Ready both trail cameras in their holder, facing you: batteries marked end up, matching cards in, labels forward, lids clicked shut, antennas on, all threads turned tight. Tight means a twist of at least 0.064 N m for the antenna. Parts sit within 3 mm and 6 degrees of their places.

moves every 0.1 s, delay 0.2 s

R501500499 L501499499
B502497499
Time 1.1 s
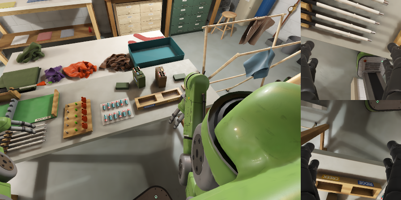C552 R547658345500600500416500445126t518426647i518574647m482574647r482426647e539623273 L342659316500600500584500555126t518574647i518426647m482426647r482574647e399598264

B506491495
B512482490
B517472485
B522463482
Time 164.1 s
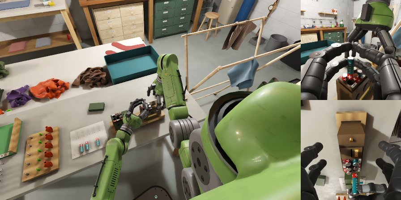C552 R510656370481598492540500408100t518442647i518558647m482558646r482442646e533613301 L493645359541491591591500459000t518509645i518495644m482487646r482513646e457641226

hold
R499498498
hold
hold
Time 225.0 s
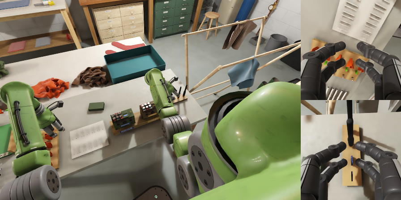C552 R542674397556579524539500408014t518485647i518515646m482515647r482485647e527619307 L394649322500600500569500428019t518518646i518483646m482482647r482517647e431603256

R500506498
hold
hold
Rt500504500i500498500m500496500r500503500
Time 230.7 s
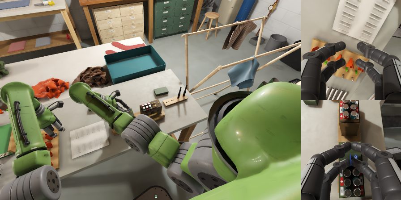C552 R470655353558579519538495408000t518495646i518508646m482507647r482492646e496604295 L394649322500600500569500428019t518518646i518483646m482482647r482517647e431603256

Rt500499500i500500499m500498498r500502499
Rt500493500i500504500m500504499r500497500
Rt500490501i500508501m500508500r500493501
Rm500508500
Rr500492501
Ri500502500r500492501
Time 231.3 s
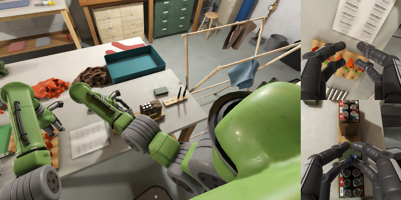C552 R470655353558579519538494408006t518489646i518511646m482510646r482491646e497604295 L394649322500600500569500428019t518518646i518483646m482482647r482517647e431603256

Rm500501500r500493501
Rr500494502
Rr500495502
Ri500499500r500495502
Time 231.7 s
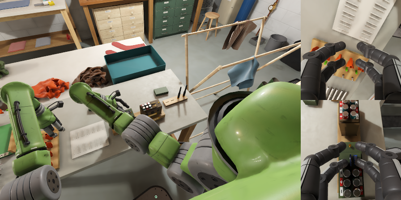C552 R470655353558579519538494408015t518485647i518515647m482515646r482486646e496604295 L394649322500600500569500428019t518518646i518483646m482482647r482517647e431603256

hold
R501497500
R502482500
R505469502500500503500r500499500
R518475509496500512500r500503499
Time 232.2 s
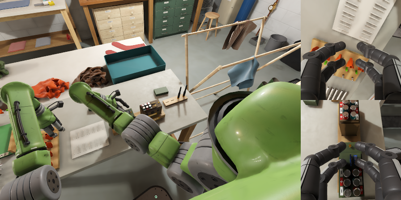C552 R470654353558579519538494408014t518485647i518515646m482515646r482482647e496603295 L394649322500600500569500428019t518518646i518483646m482482647r482517647e431603256

R532490516492500522500e537503503
R538499519491501526500
R538502520491501527500r500502500
R538503521491500527500
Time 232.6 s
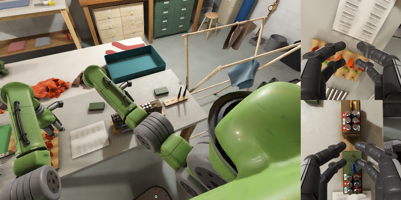C552 R479646358538591513539496408014t518485647i518515646m482515646r482483647e507600295 L394649322500600500569500428019t518518646i518483646m482482647r482517647e431603256

R534503519492500525500
R520502511496500515500
R506501502499500505500
hold
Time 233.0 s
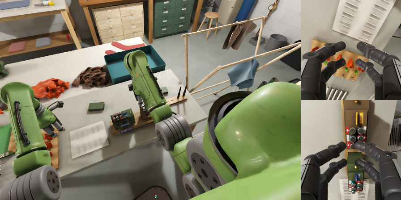C552 R492648366501600500539500408014t518485647i518515646m482515646r482485647e522606298 L394649322500600500569500428019t518518646i518483646m482482647r482517647e430603256

R499499498
B501499499
B507494491
B517483478
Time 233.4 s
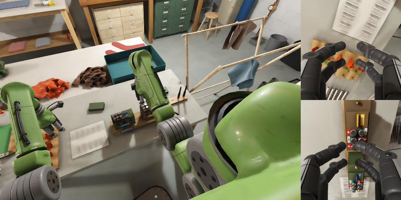C552 R493648366500600500540500408014t518485647i518515646m482515646r482485647e524607298 L394650322500600500569500428019t518518646i518483646m482482647r482517647e431603256

B527472464
B533467457
B533467457
B527473465
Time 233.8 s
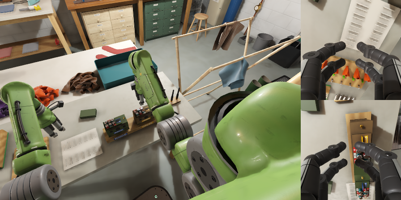C551 R493648368500600501540501408014t518485647i518515646m482515646r482485647e523607300 L394649324501600501569500428019t518518646i518483646m482482647r482517647e431604256

B517483478
hold
hold
hold
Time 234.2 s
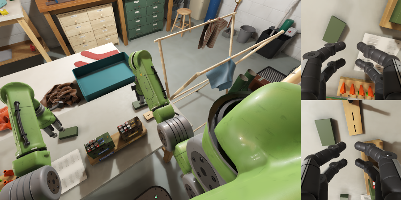C552 R492650363499600499540499408014t518485647i518515646m482515646r482485647e522607292 L393650320500600499569499427019t518518646i518483646m482482647r482517647e429603250

hold
hold
hold
hold
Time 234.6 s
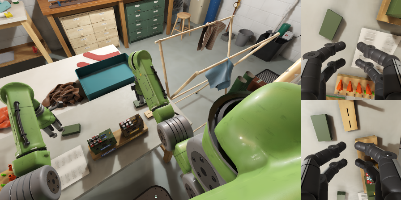C551 R493648368500600501540501408014t518485647i518515646m482515646r482485647e524607301 L394649324500600501569500428019t518518646i518483646m482482647r482517647e431604259

hold
hold
hold
R496511514500499500500t500496500i500505500m500504500r500496500 L495512508500509500500t500505500i500495500m500496500r500505500
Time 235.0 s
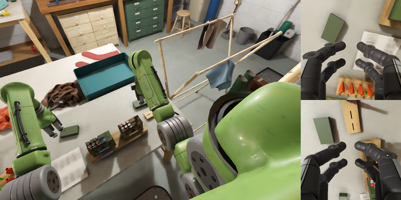C552 R492649366500600500540500408014t518485647i518515646m482515646r482485647e523607297 L394650322500600500569500428019t518518646i518483646m482482647r482517647e430603255

R494526533500498500500t500490500i500510500m500510500r500490500 L492525521500518500500t500510500i500490500m500490500r500511500
R493531541500498500500t500486500i500515500m500515500r500485500 L491529528500521500500t500515500i500485500m500485500r500515500
R493531540501498500500t500483500i500518500m500518500r500482500 L491529527500521501500t500517500i500482500m500482500r500518500
R494529536501498500500t500483500i500518500m500518500r500482500 L491528523501521501500t500514500i500484500m500485500r500515500
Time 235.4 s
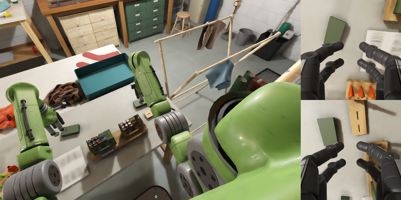C551 R491655376500600500541500409026t518478647i518520647m482521646r482480647e521609306 L391656329501600500556500417031t518524647i518477647m482477647r482523647e429605261

R495525531i500513500 L492524519501520500500
R497513518502499501500 L496513510501513501500i500495500
R499503505 L499503502502505501500
hold
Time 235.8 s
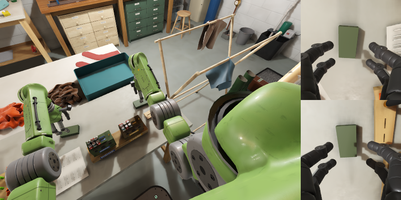C552 R488668390501600499543499410063t518460647i518539647m482539646r482461647e517610317 L388668337501600499529499404064t518540647i518460647m482460647r482540647e425605268

hold
R500512499501499500500 L500513499
R499526500500498500500 L499527501
R498530500 L499531501
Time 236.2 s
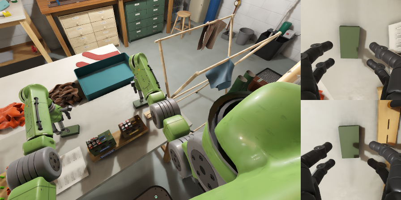C552 R488668391500600501544501410066t518459647i518541647m482541646r482460647e517610319 L387669338500600501527501404065t518541647i518459647m482460647r482540647e424606269

R499528501501499500500 L499528501
R500525499501499500500 L500525499
R501521498 L500521498
R500511498 L501512497
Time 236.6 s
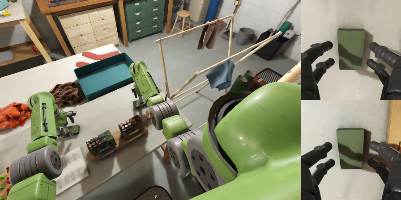C552 R488682391500600500546500411066t518459647i518541647m482541646r482460647e517614319 L387682338500600500527500404065t518541647i518459647m482460647r482541647e424608270

hold
R500499499
hold
hold
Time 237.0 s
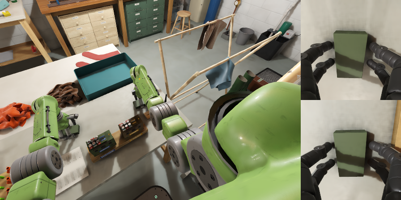C552 R487686391500600500546500411066t518459647i518541647m482541646r482460647e516615319 L387687338500600501527500404065t518541647i518459647m482460647r482541647e423609271

hold
L501498499
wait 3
Rt500506500i500494500m500494500r500506500 L500498499499499500500t500494500i500506500m500506500r500494500
R501499499t500511500i500489500m500489500r500511500 Lt500489500i500511500m500511500r500489500
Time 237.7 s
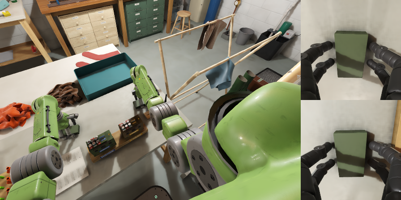C552 R488686391500600501546500411066t518459647i518541647m482541646r482460647e517615319 L387687339500600501527501404065t518541647i518459647m482460647r482541647e423609271

Rt500512500i500488500m500488500r500512500 L501498499500500500500t500488500i500512500m500512500r500488500
Ri500493500m500492500r500507500 L501499498t500496500i500504500m500504500r500496500
Rt500510497i500486497m500487497r500514497 Lt500491498i500514497m500514497r500486497
Rt500522492i500467488m500468489r500532488 Lt500478492i500533488m500533488r500468488
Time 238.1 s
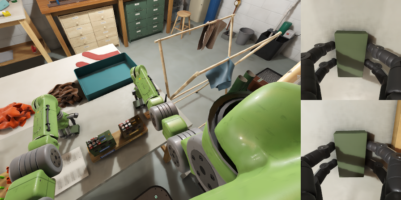C552 R488686391500600501546500411050t518467647i518533647m482533647r482467647e517615319 L387686339500600500528500404050t518533647i518467647m482467647r482533647e423608272

Rt500534485i500452477m500453478r500546477 Lt500466486i500547477m500547477r500453477
R500494498i500452477m500453478r500546478 L501494498i500547477m500547477
R500472498 L501472498i500546478m500546478
R500449496m500453478 L503448497r500455479
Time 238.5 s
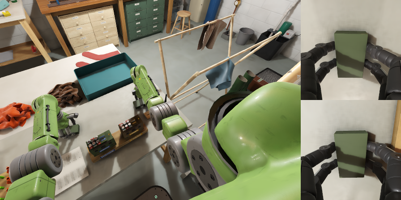C552 R488686391500600500546500411046t518470646i518532646m482532646r482470646e517615319 L387686339500600500528500404046t518530646i518468646m482469646r482531646e423608272

R499440488e499491501 L511438493500498500500e507493494
R496441479499499500500 L520440488500497500500
R493451467499498500500 L532452482499495500500
R490462456499498500500 L543464478499493499500
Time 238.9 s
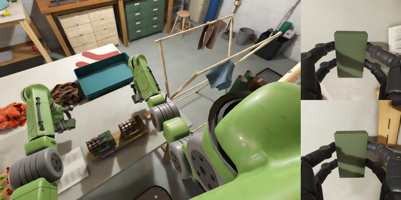C552 R487666388500600501546501411046t519470646i518532646m482532646r482470646e517613317 L390665337499600501529501404046t518530646i518468646m482469646r482531646e426607269

R488476446499498499500 L552477475499492499500
R487486441499497499500 L556487472499491499500
R486493439499497500500 L557494471499490499500
R486497438499497500500 L558498471499490499500
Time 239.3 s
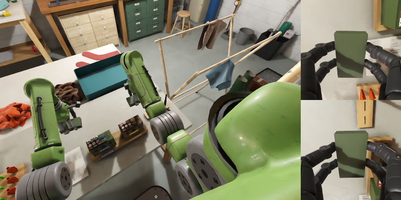C552 R483652369500600501549501413046t519470646i518532646m482532646r482470646e518611305 L410651329499600501539501408046t518530646i518468646m482469646r482531646e436606259

R486502439499497499500 L558502472499491498500
R487505444499497499500 L553505474499491498500
R492504465 L533504484
R498502487498499500500 L512502494499498499500
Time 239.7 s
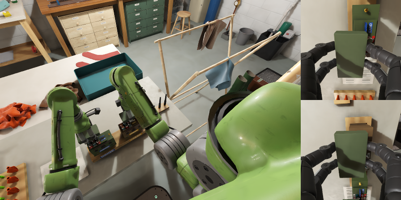C551 R476651343500600502553501416046t519470646i518532646m482532646r482470646e521614287 L434651317500600501552501414046t518530646i518468646m482469646r482531646e448608245

hold
hold
R500499500
hold
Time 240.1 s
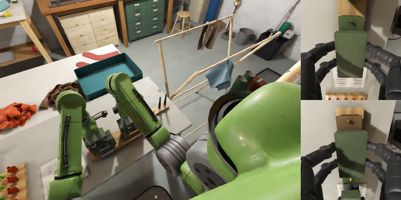C552 R475652337500600500555500416046t519470646i518532646m482532646r482470646e523615283 L440652315501600500555500416046t518530646i518468646m482469646r482531646e451608240

hold
Re503490497 L501499497
hold
hold
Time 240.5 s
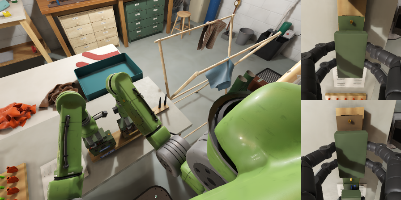C551 R475652337500600500555500416046t519470646i518532646m482532646r482470646e523615283 L440652314501600500555500416046t518530646i518468646m482469646r482531646e451607240

hold
R499506500e501497498 L500507500e500508501
R499513501e501501499 L500513499500501500500e500507501
R500513500 L500512499
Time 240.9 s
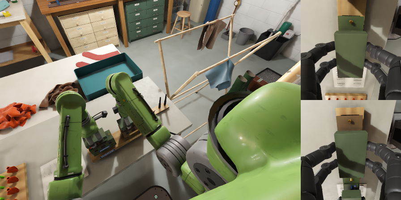C552 R475652337500600500555500416046t519470646i518532646m482532646r482470646e523614282 L440652314501600500555500416046t518530646i518468646m482469646r482531646e451608240

R500509500501500500500 L500509499
R500508499 L500509499
R500508499e500502500 L501509499e500511500
R501509499 L501509499
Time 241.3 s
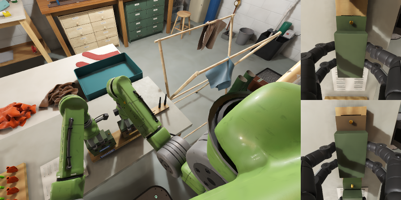C552 R475657338501600500555500416046t519470646i518532646m482532646r482470646e524615282 L440657314501600500554499416046t518530646i518468646m482469646r482531646e451610240

R501512499 L500512499
R501516499 L500516499
R501519500 L501519500499500500500
R500519500i500454479m500455480 L500519500
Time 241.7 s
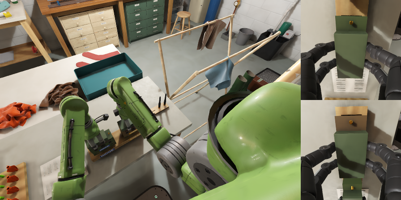C551 R474658339500600501555501416046t519470646i518532646m482532645r482470646e523615284 L439658316500600501554501416046t518530646i518468646m482468646r482530646e450612242

R500517500 L500517500
R500510500 L500510500
R500501500 L500501500
R500496500 L500497500
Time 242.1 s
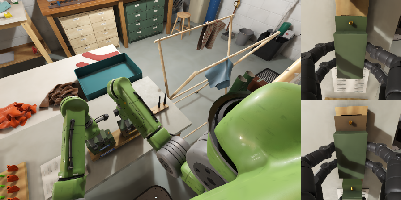C551 R474658340500600502555502416046t519470646i518531645m482531645r482469646e523616284 L439658317500600502554501416046t518530645i518468646m482468646r482530645e450613243

R500493500 L500493500
R501493499
hold
hold
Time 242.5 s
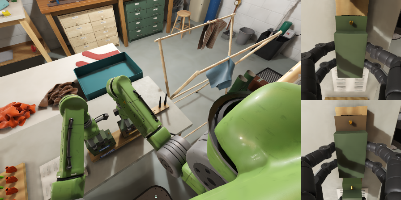C552 R475657338501600500555499416046t519470646i518532646m482531646r482469646e524614281 L440657314501600499554499416046t518530645i518468646m482468646r482530646e451611239

L501497498
hold
hold
R500501499t500525491i500463486m500464486r500536486 L500502499t500476491i500536486m500536486r500465486
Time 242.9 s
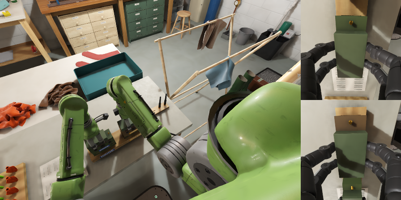C552 R475656338501600500555500416046t519470646i518532646m482531646r482469646e524614282 L440656314501600500554500416046t518530645i518468646m482468646r482530646e451610240

R500504499t500509498i500487497m500487497r500513497 L501504499t500491498i500513497m500513497r500487497
Rt500499500i500500501m500500501r500500501 Lt500501500i500500501m500500501r500500501
Rt500499500i500501500m500501500r500499500 Lt500501500i500499500m500499500r500501500
Rt500498500i500501500m500501500r500498500 L500500499t500501500i500499500m500499500r500501500
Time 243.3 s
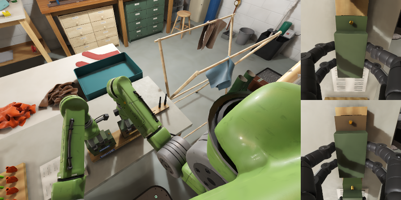C552 R475657338501600500555500416048t519469646i518533646m482533646r482469646e524614282 L440658314500600500554500416048t518531646i518467646m482468646r482531646e451611240

R501497500t500498500i500501500m500501500r500498500 L498497499500499500500t500501500i500498500m500498500r500501500
R504482507t500494500i500504500m500504500r500494500 L488481497500493500500t500505500i500495500m500495500r500505500
R509467516t500493500i500507500m500507500r500492500e496482512 L476466495500486500500t500508500i500493500m500493500r500508500e492484504
R517474529500500501500i500507500m500507500e496486519 L460475492500476500500t500508500e487489505
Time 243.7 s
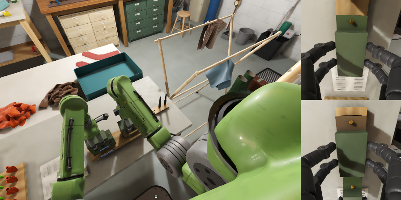C552 R475656339501600500555500416053t519466646i518536647m482535646r482467647e524614282 L439656314500600500556500417053t518534646i518465647m482465647r482534646e451611240

R522491540t500497501i500503500m500504500 L446492491500468501500t500504501i500497500r500504500e483494504
R525500546t500498501m500501500 L440501490499465501500m500499500e481497505
R525500548 L440500490500465500500
R525500547 L441500489500465500500
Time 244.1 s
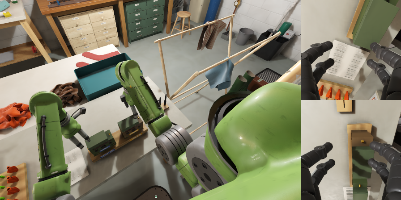C551 R483649353499600500555500416066t519460646i518542647m482542646r482459647e522610290 L419649312500600500584500445066t518542646i518459646m482459646r482541646e446607241

R526499546 L440500489500464501500
R526500545 L441500489500464501500
R526500546 L441500489500465501500
R526500547 L440500489500465502500
